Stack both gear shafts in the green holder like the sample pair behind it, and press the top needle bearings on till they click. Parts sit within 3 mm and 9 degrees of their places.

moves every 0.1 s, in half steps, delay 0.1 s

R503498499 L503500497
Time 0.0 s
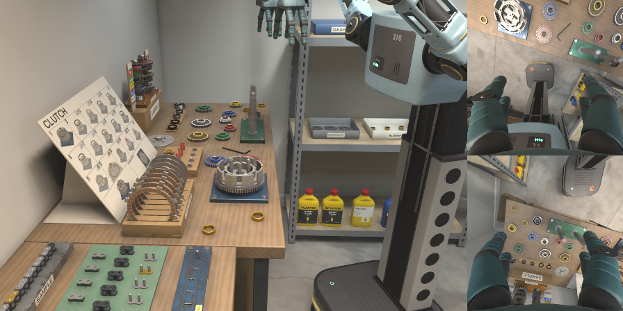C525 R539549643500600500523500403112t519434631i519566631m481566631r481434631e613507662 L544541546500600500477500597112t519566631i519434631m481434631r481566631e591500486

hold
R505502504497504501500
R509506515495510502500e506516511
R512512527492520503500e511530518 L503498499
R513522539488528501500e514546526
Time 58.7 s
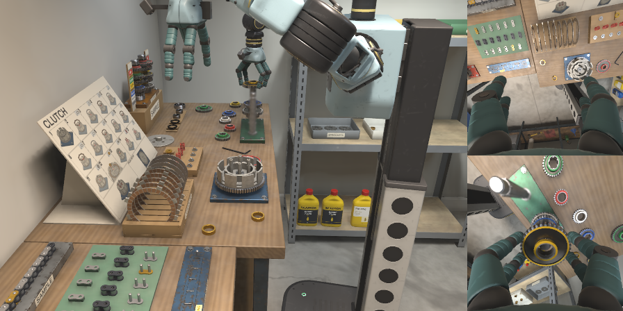C525 R523593619500600500420500561063t519462630i519541631m481541631r481460631e594541650 L480541452500600500524500597112t519566631i519434631m481434631r481566631e536521412

Ri502446478m502446478r502553478
Ri502446478m502446478r502553478
Ri502446478m502446478r502553478
Ri502446478m502446478r502553478
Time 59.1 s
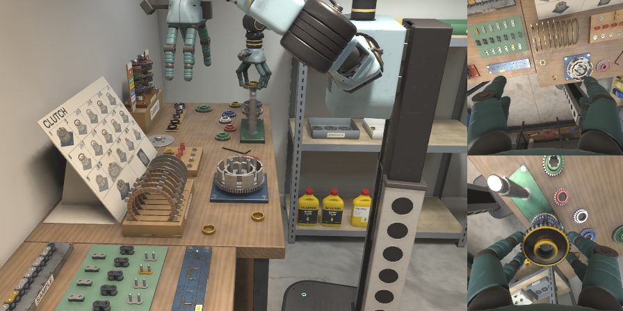C525 R524593619500600500420500561063t519462630i519541631m481541631r481460631e594541650 L480541452500600500524500597112t519566631i519434631m481434631r481566631e536521412

Ri502446478m502446478r502553478
Ri502446478m502446478r502553478
R501496498i502446478m502446478r502553478
Ri502446478m502446478r502553478
Ri502446478m502446478r502553478
Ri502446478m502446478r502553478
R503498499i502446478m502446478r502553478
Ri502446478m502446478r502553478
Ri502446478m502446478r502553478
R503502499i502446478m502446478r502553478
R503506499i502446478m502446478r502553478
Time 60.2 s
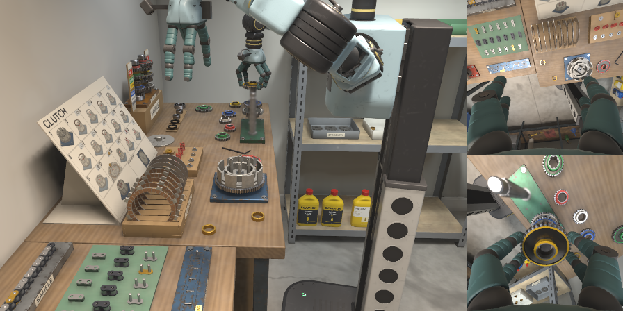C525 R523593619500600500420500561063t519462630i519541631m481541631r481460631e594541650 L480541452500600500524500597112t519566631i519434631m481434631r481566631e536521412

R503510499i502446478m502446478r502553478
R503512499i502446478m502446478r502553478
Ri502446478m502446478r502553478
R501506498i502446478m502446478r502553478
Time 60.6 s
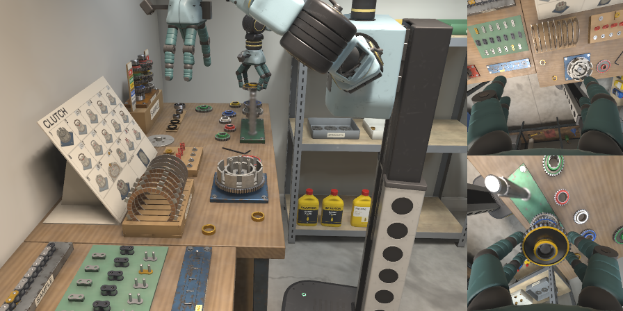C525 R523595619500600500420500561063t519462630i519541631m481541631r481460631e594542650 L480541452500600500524500597112t519566631i519434631m481434631r481566631e536521412

Ri502446478m502446478r502553478
R503500497i502446478m502446478r502553478
R505498498i503446478m503446478r502553478
R504498502i503446478m503446478r503553478
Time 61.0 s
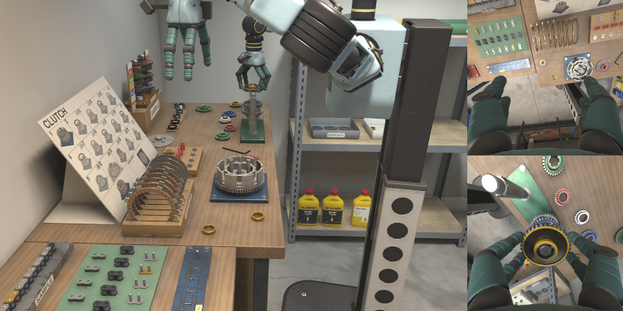C525 R523596619500600500420500561063t519462630i519541631m481541631r481460631e594542650 L480541452500600500524500597112t519566631i519434631m481434631r481566631e536521412

R504500502i503446478m503446478r503553478
R502502501i503446478m503446478r503553478
Ri503446478m503446478r503553478
Ri503446478m503446478r503553478
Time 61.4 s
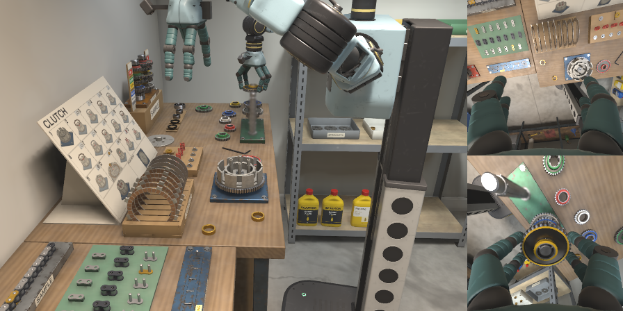C525 R524596619500600500420500561063t519462630i519541631m481541631r481460631e594542650 L480541452500600500524500597112t519566631i519434631m481434631r481566631e536521412

Ri503446478m503446478r503553478
Ri503446478m503446478r503553478
Ri503446478m503446478r503553478
R503498499i503446478m503446478r503553478
Ri503446478m503446478r503553478
R503506499i503446478m503446478r503553478
R503522499i503446478m503446478r503553478
R503540499i503446478m503446478r503553478
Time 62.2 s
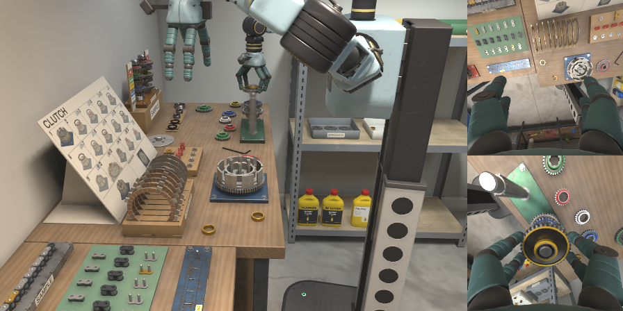C525 R524597619500600500420500561063t519462630i519541631m481541631r481460631e594542650 L480541452500600500524500597112t519566631i519434631m481434631r481566631e536521412

R503558499i503446478m503446478r503553478
R503564499i503446478m503446478r503553478e492506498
R503562499i503446478m503446478r503553478e490506498
R503556499i503446478m503446478r503553478e489504499
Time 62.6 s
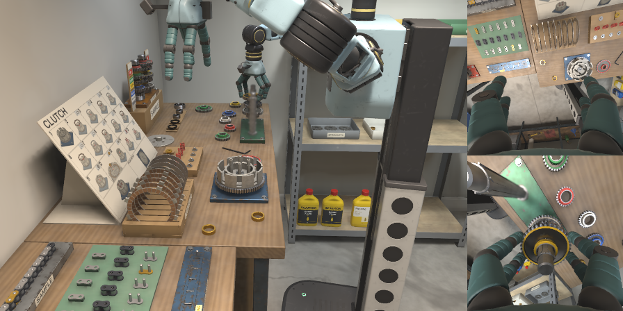C525 R523607619500600500420500561063t519462630i519541631m481541631r481460631e593543650 L480541452500600500524500597112t519566631i519434631m481434631r481566631e536520412

R503550499i503446478m503446478r503553478
R504548500i503447478m503446478r503553478
R502540501t499533492i503447478m503446478r503553478
R504530502i504447478m504446478r503553478
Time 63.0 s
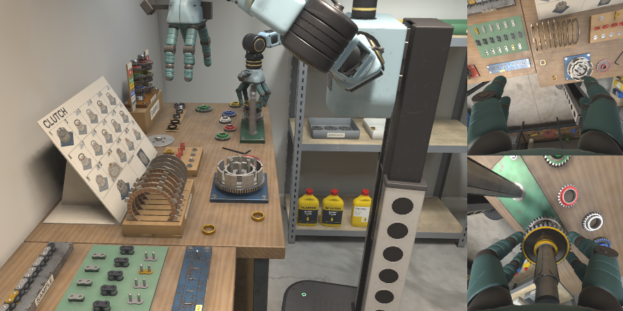C525 R523613619499600500420499560063t519462630i519541631m481541631r481460631e592544650 L480541451500600500524500597112t519566631i519434631m481434631r481566631e536520412

Ri504447478m504446478r504553478
R504516500t499517498i502470494m502470494r502529494
R504506502t499500500i500499500m500499500r500499500
R504502502t500498500i500502500m500502500r500498500
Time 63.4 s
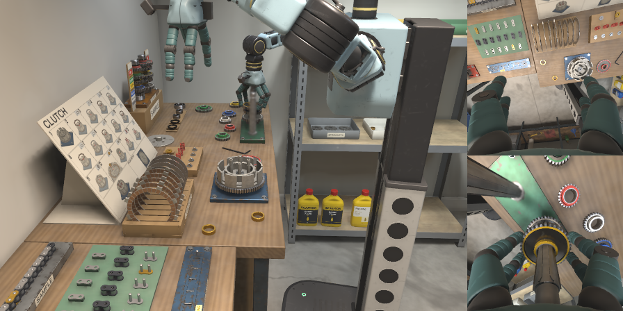C525 R523613619499600500420499560065t519461630i519542631m481543631r481460631e592544650 L481541451500600500524500597112t519566631i519434631m481434631r481566631e536520412

R504500502t500496500i500503500m500503500r500496500
Rt500493500i500506500m500506500r500494500
Rt500493500i500506500m500506500r500494500
Ri500503500m500502500r500496500
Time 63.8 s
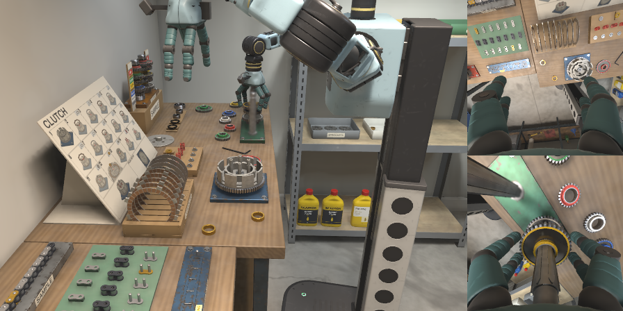C525 R524614619500600500420500560077t519454630i519547631m481548631r481454631e593544650 L480541452500600500524500597112t519566631i519434631m481434631r481566631e536520412

Rt499499500i500500501m500499500r500499500
Ri500499500
hold
Rt500501501i500499500
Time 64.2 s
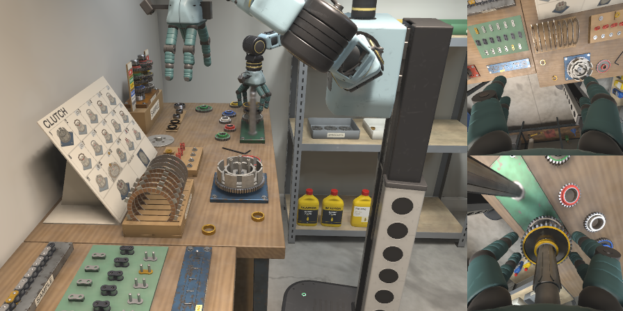C525 R524613619500600500420500561079t518453630i519547631m481548631r481452631e593544650 L480541452500600500524500597112t519566631i519434631m481434631r481566631e536520412

R503492499
R503478499
R503452499
R500420500
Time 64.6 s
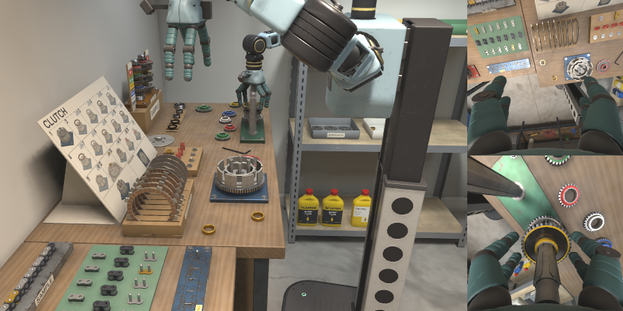C525 R524611619500600500420500561078t519453631i519547631m481547631r481452631e593544650 L480541452500600500524500597112t519566631i519434631m481434631r481566631e536520412

R500396500
R503382499501498498500
R503388499
R503408499
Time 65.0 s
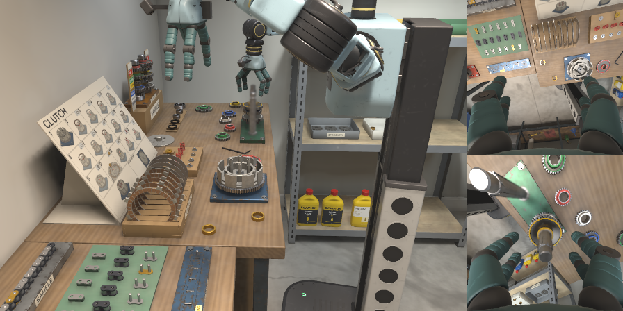C525 R524595619499600500420500560077t519453631i519547631m481547631r481452631e594541650 L480541452500600500524500597112t519566631i519434631m481434631r481566631e536520412

R503436499
R503464499
hold
hold
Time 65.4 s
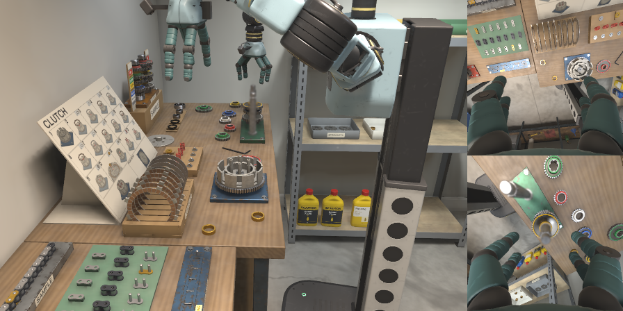C525 R524587619500600500420500560077t519453631i519547631m481547631r481452631e593540650 L480541452500600500524500597112t519566631i519434631m481434631r481566631e536520412

hold
hold
hold
B499505500
B498515499
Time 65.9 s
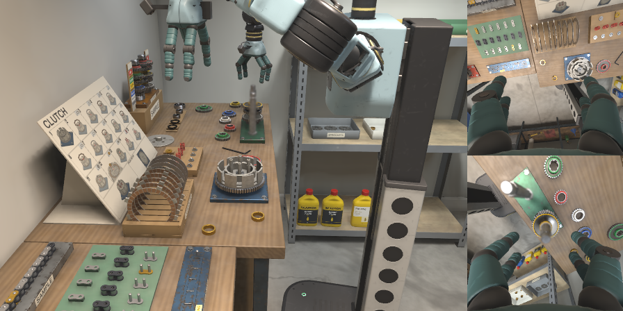C525 R524587619500600500420500560077t519453631i519547631m481547631r481452631e593540650 L480541452500600500524500597112t519566631i519434631m481434631r481566631e536520411

B496528499
B494539499
B493548499
B493555498
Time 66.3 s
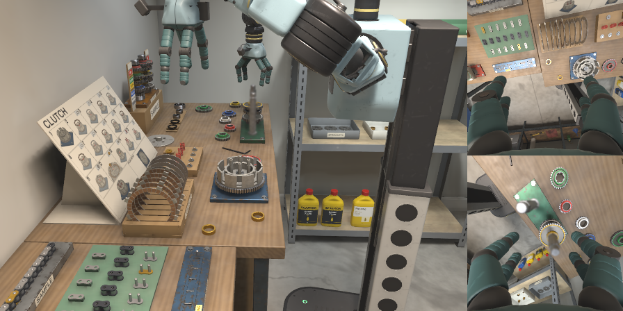C525 R523587604500600500420500560077t519453631i519547631m481547631r481452631e592540635 L479541437500600500524500597112t519566631i519434631m481434631r481566631e534521397

B492561497
B491564497
B491565498
B491563498
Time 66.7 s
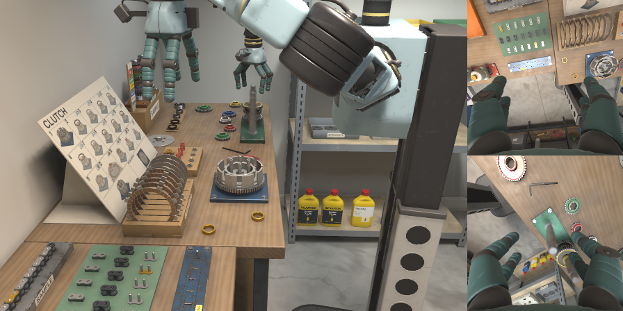C525 R521587579500600500421500561077t519453631i519547631m481547631r481452631e590540609 L475541412500600500525500597112t519566631i519434631m481434631r481566631e531520372

B492560498
B492554498
B493547499
B495538499
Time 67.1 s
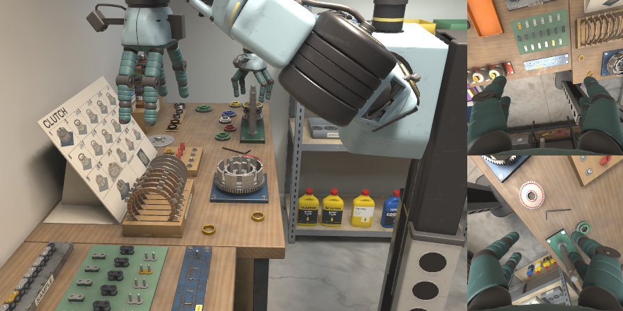C525 R518587555500600500421500561077t519453631i519547631m481547631r481452631e589540587 L472541389500600500525500597112t519566631i519434631m481434631r481566631e528520349

B497527499
B498515499
hold
hold
